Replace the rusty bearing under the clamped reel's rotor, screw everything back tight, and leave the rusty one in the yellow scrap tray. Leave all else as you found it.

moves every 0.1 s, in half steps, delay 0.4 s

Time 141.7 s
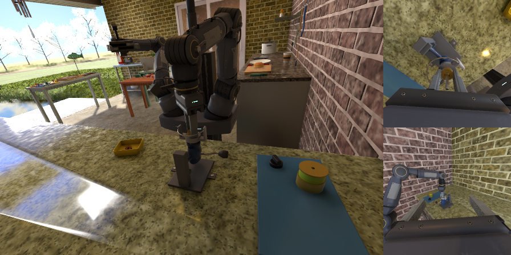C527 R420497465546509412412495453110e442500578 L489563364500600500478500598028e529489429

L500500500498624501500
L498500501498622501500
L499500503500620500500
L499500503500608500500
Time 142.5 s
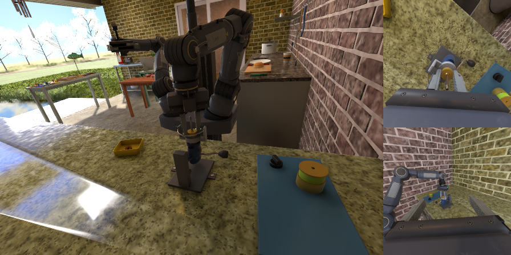C527 R420497465546509412412495453110e442500578 L489563364500600500600500501028e537492424

hold
L501500502500500500510
hold
hold
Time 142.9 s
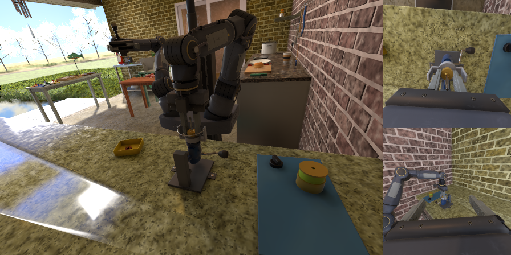C527 R420497465546509412412495453110e442500578 L489563364500600500591500459028e539493423

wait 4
L501498502
L501498502498480501500
L501498502498446501500
L501498502500414500500
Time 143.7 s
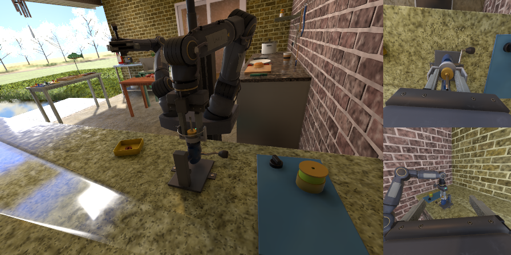C527 R420497465546509412412495453110e442500578 L488563364500600500591500459038e539493423

L501498502500392500500
L501498502500382500500e478488515
L501498502501376502500
L501498502500378500500
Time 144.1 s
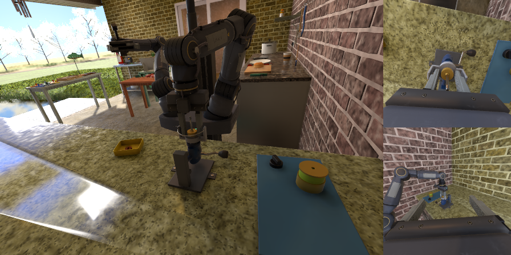C527 R420497465546509412412495453110e442500578 L488563364500600500597500476038e539493423

L501498502500376500500
L501498502500378500500
L502498503500378500500
L501498502500378500500
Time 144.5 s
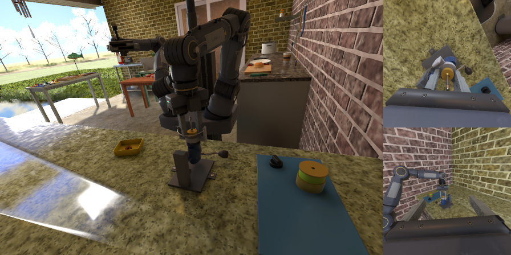C527 R420497465546509412412495453110e442499578 L488563364500600500583500555038e535490426

L501498502500380500500
L501500502500380500500
L502500503500376500500
L501498502500378500500
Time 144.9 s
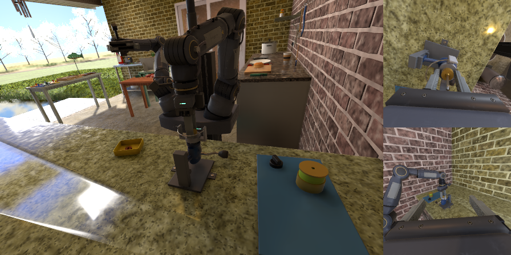C527 R420497465546509412412495453110e442500578 L488563364500600500507500600038e531489428

L501498502500378500500
L501500502500378500500e471496515
L501500502500378500500
L501498502500376500500
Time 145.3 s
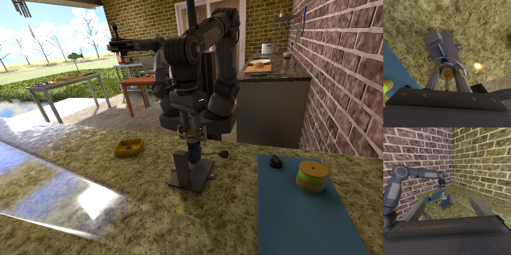C527 R420497465546509412412495453110e442500578 L488563364500600500427500569038e527488431

L503498501500378500500
L504498502500376500500
L502498503498378501500
L501500502498380501500
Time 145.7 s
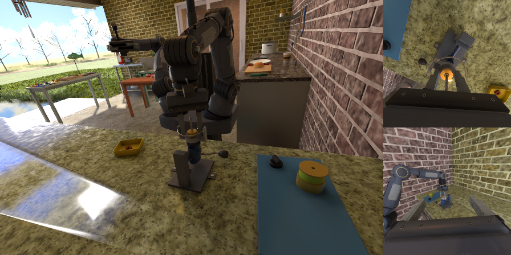C527 R420497465546509412412495453110e442499578 L488563364500600500401500486038e521487433

L501500502500380500500
L501498502501376502500
L501498502500380500500e461508514
L503498501500386500500
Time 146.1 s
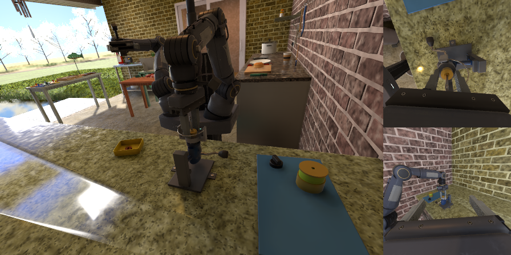C527 R420497465546509412412495453110e442499578 L488563364500600500450500413038e515487436

L501498502500400500500
L504498502500426500462
L502500503500466500500
hold
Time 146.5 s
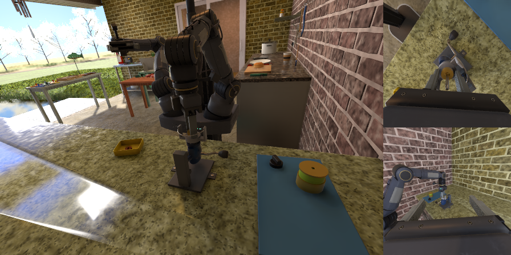C527 R420497465546509412412495453110e442499578 L488563364500600500536500407038e508488438

hold
hold
hold
hold
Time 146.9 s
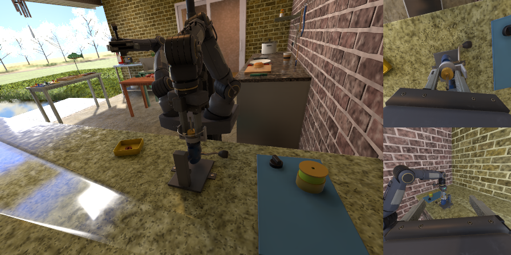C527 R420497465546509412412495453110e442499578 L488563364500600500578500438038e504490440

hold
L501498502500520500500
L501498502500554500500
L501498502500586500500
L501498502500610500500
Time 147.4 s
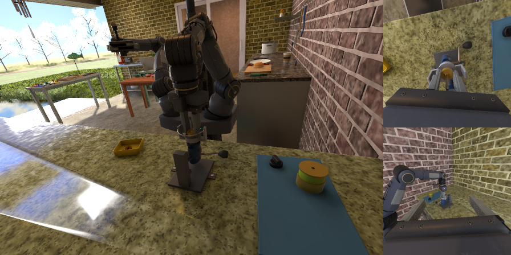C527 R420497465546509412412495453110e442499578 L489563364500600500579500438029e504490440

L501498502500620500500
L501498502500620500500
L501498502500622500500
L501498502500622500500
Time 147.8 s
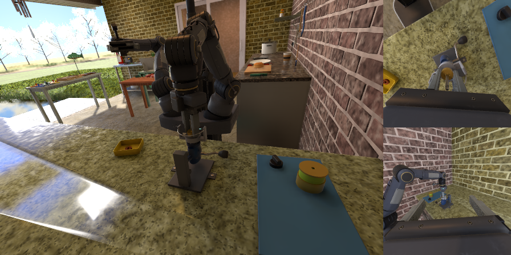C527 R420497465546509412412495453110e442499578 L489563364500600500552500415029e507489439

L501498502500622500500
L501498502500622500500
L501498502500624500500
L501498502500620500500
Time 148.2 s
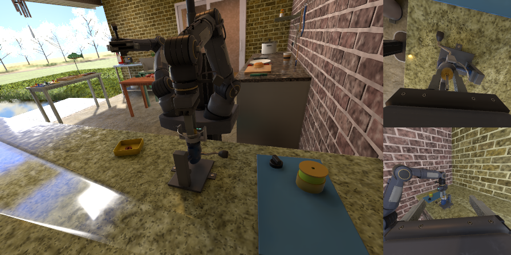C527 R420497465546509412412495453110e442499578 L489563364501600500467500406029e514487436

L501498502500622500500
L501498502500620500500e518502490
L501498502500622500500
L501498502500622500500
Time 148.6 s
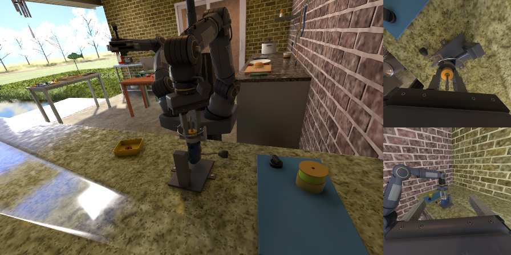C527 R420497465546509412412495453110e442499578 L489563364500600500406500467029e521487434

L501498502500620500500
L501498502500620500500
L501498502500622500500
L501498502500622500500
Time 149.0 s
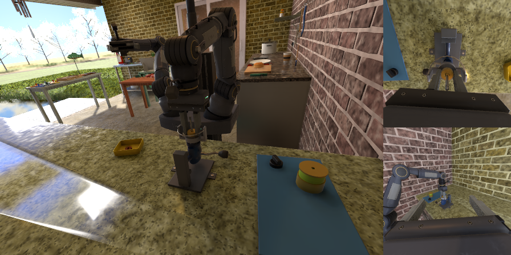C527 R420497465546509412412495453110e442499578 L489563364500600500415500553029e525487431

L501498502500622500500
L501498502500622500500
L501498502500624500500
L501498502500624500500
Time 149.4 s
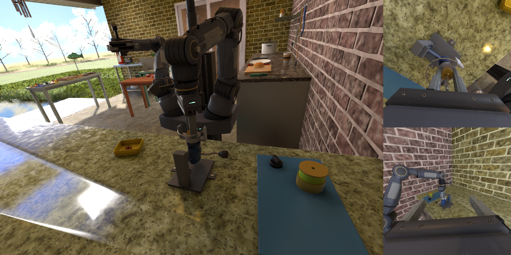C527 R420497465546509412412495453110e442499578 L489563364500600500489500599029e530489429

L501498502500620500500
L501498502500624500500
L501498502498616501500
L501498502498602501500
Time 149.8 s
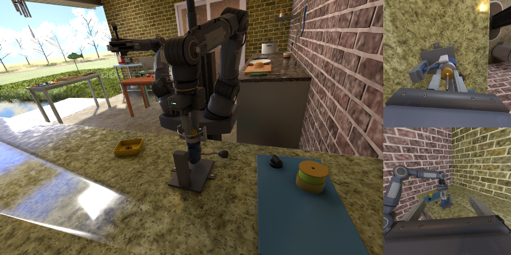C527 R420497465546509412412495453110e442499578 L489563364500600500571500571029e534490426

L501498502500574500500
L501498502500534500500
hold
hold
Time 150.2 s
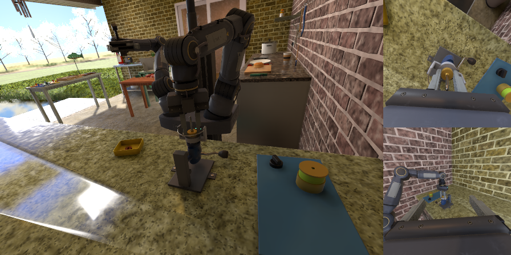C527 R420497465546509412412495453110e442499578 L489563364500600500600500492029e538492424

hold
hold
hold
hold
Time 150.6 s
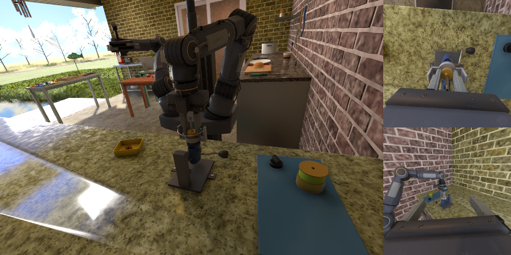C527 R420497465546509412412495453110e442499578 L489563364500600500591500459029e539493423

hold
L501498502500500500510
L501498502500500500509
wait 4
L502500503500482500500
L501500502500446500500
L501498502500414500500
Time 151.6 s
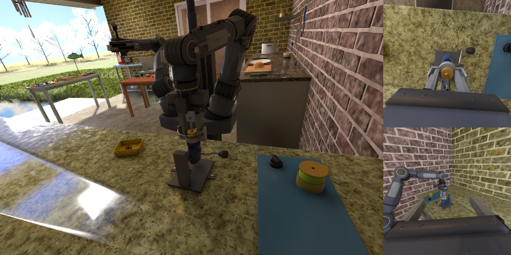C527 R420497465546509412412495453110e442499578 L489563364500600500591500459038e539493422

L501498502498392501500e481488515
L501498502498382501500
L502498503500376500500
L503498501500378500500
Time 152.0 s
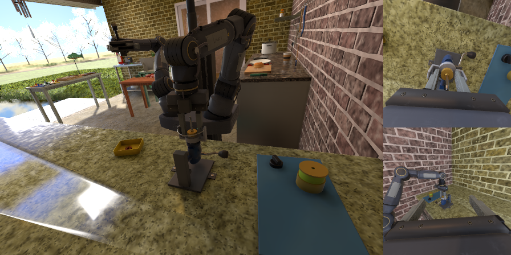C527 R420497465546509412412495453110e442499578 L489563364500600500599500484038e539493423

L501498502500378500500
L501498502500380500500
L501500502500378500500
L501500502500378500500
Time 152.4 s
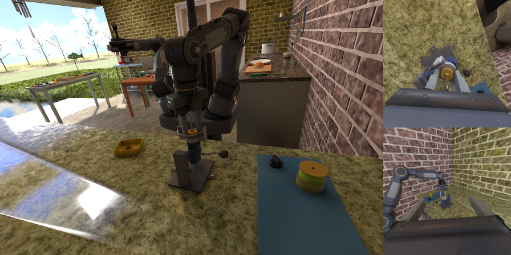C527 R420497465546509412412495453110e442500578 L489563364500600500576500565038e535490426

L501498502501380502500
L501498502500380500500
L503498501500378500500
L501498502500378500500
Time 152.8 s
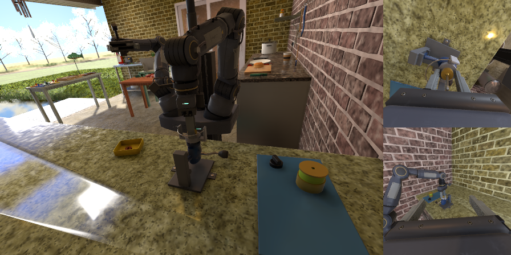C527 R420497465546509412412495453110e442500578 L489563364500600500496500600038e531489428

L501498502500378500500e471494515
L501500502500376500500
L502500503500378500500
L502500503500378500500
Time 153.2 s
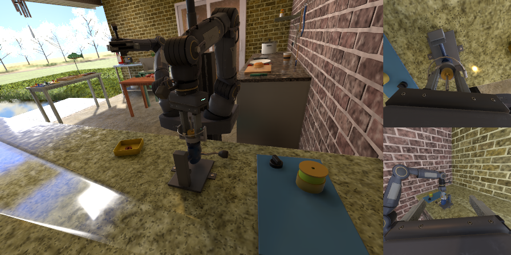C527 R420497465546509412412495453110e442500578 L489563364500600500420500560038e527488430

L501498502500380500500
L501498502500380500500
L503498501498380501500
L501498502498380501500
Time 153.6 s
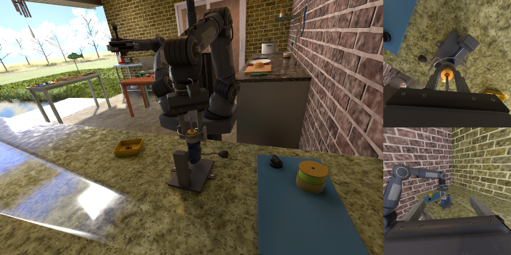C527 R420497465546509412412495453110e442499578 L489563364500600500403500474038e521487433

L501500502500376500500
L501500502501378502500
L503498501500378500500e461508514
L504498502500386500500
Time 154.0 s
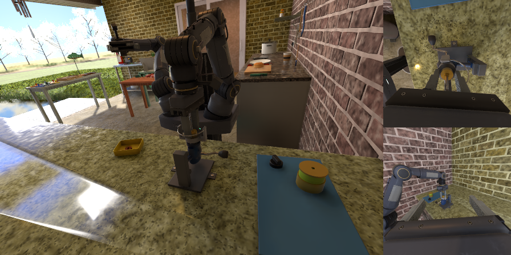C527 R420497465546509412412495453110e442499578 L489563364500600500459500409038e516487436

L501498502500398500500
L501500502500428500462
L501500502500464500500
hold
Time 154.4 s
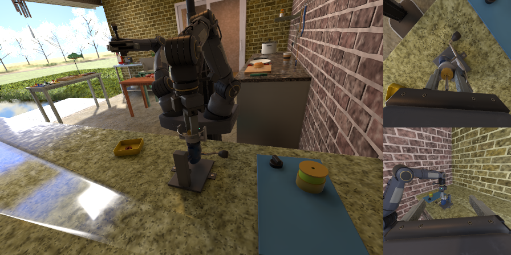C527 R420497465546509412412495453110e442499578 L489563364500600500546500411038e509488438

hold
hold
hold
L501498502500520500500
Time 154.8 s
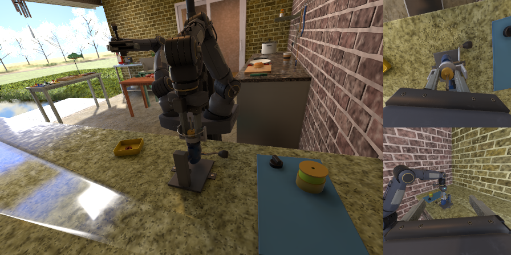C527 R420497465546509412412495453110e442499578 L489563364500600500579500439030e504490440

L501498502500556500500
L501498502500588500500
L502498503500608500500
L503498501500618500500
L503498501500620500500
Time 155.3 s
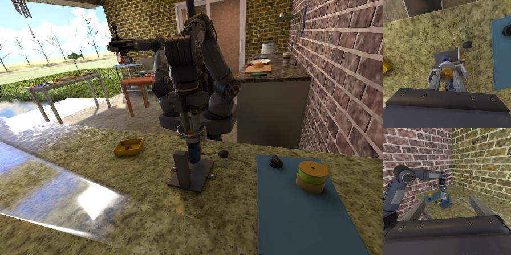C527 R420497465546509412412495453110e442499578 L489563364500600500575500434028e504489439

L503498501498622501500
L503498501500620500500
L503498501500622500500
L503498501498620501500
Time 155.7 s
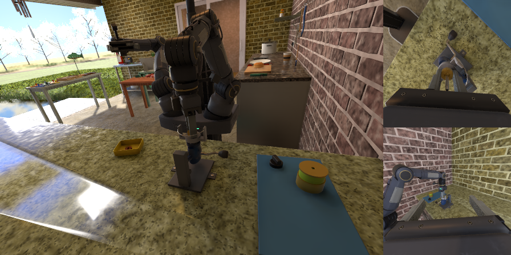C527 R420497465546509412412495453110e442499578 L489563364500600500511500401028e511488437

L503498501500622500500
L503498501500624500500
L501498502500622500500
L501498502500622500500
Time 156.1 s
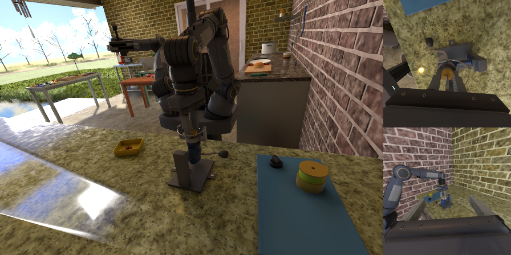C527 R420497465546509412412495453110e442499578 L489563364500600500429500429028e518487435

L501498502500624500500e519504492
L501498502500620500500
L501498502500620500500
L501498502500622500500
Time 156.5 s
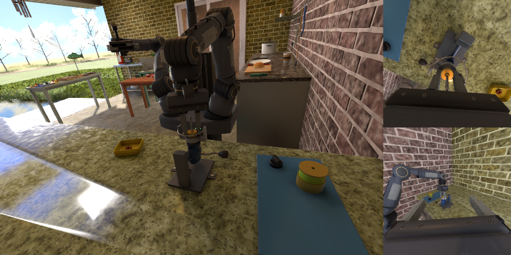C527 R420497465546509412412495453110e442499578 L489563364501600500401501510028e523487432

L501498502500622500500
L501498502500622500500
L501498502500620500500
L501498502500624500500
